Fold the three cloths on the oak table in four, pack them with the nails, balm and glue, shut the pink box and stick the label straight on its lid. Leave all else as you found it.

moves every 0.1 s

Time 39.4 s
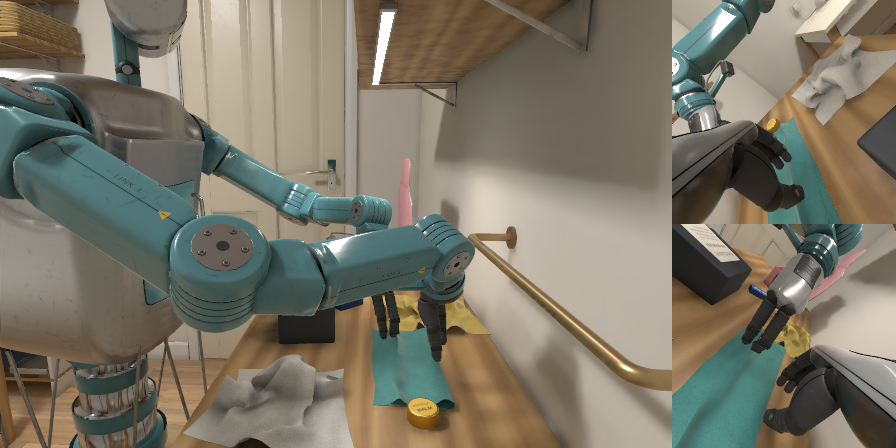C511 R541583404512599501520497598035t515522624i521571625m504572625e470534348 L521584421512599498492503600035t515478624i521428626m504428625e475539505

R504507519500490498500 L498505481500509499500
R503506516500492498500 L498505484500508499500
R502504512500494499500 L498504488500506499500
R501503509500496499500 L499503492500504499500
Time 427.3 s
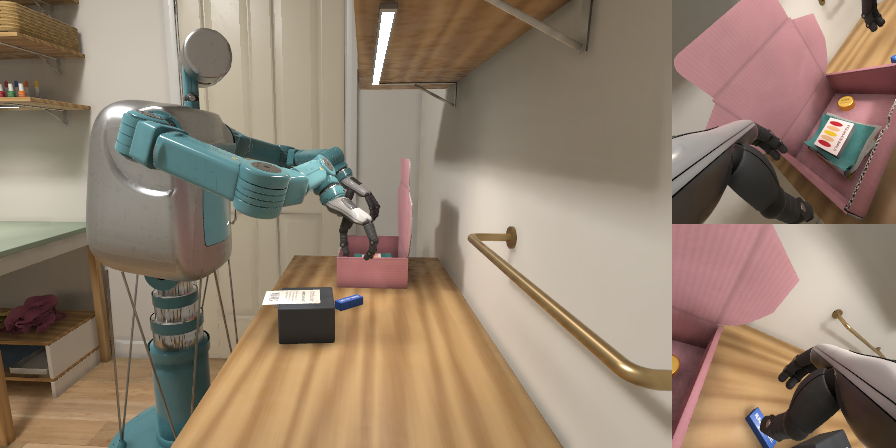C511 R512567487503600498578497437052t515514624i521580626m504580625e464522435 L519560581502600499408502540072t515497625i521409626m504410625e448513646

R488516481500516500500e497499494
R491515485500514500500e499497496
R493512489500510501500e500497497
R495509492500507501500e500498498
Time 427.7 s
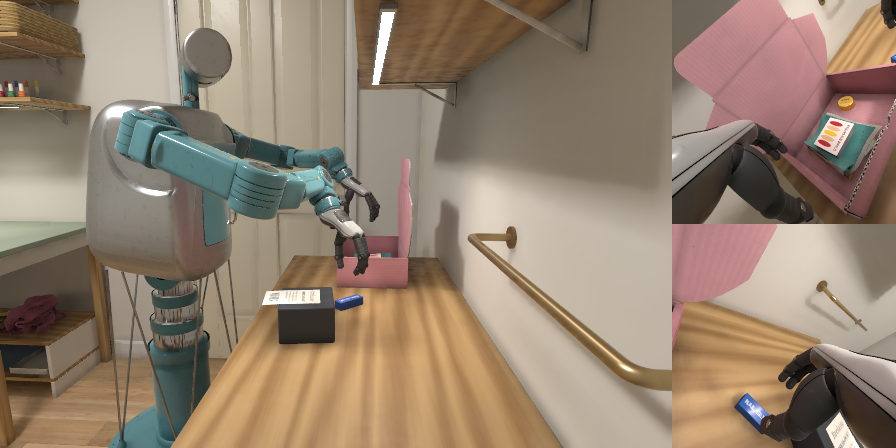C511 R507573480502600498564497423052t515514624i521580626m504580625e463522433 L519561581502600499408502540072t515497625i521409626m504410625e448513646

R497505496500504500500
hold
hold
hold
R501505499t500505500i500495500m500496500
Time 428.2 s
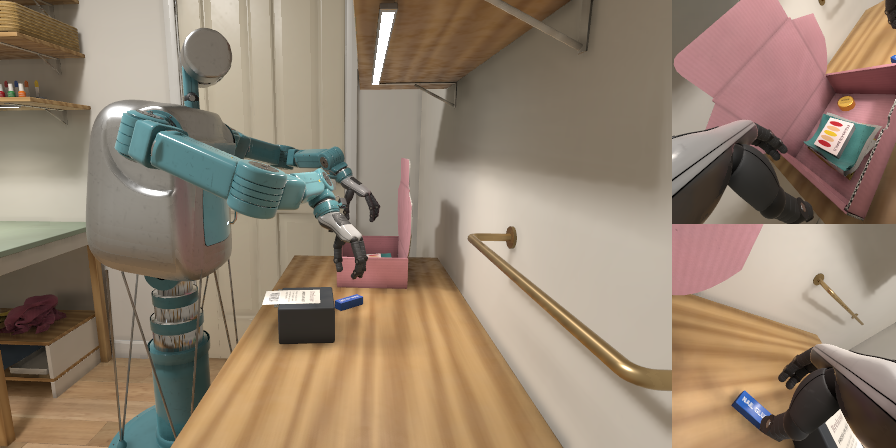C511 R507574479502600498561497421052t515514624i521580626m504580625e463522433 L519560581502600499408502540072t515497625i521409626m504410625e448513646

R501511499t501511499i500494499m500497499
R501518498t500503500i500498500m500498500
R501522499t500505500i500496500m500498500
R500524499t500498500i500500501
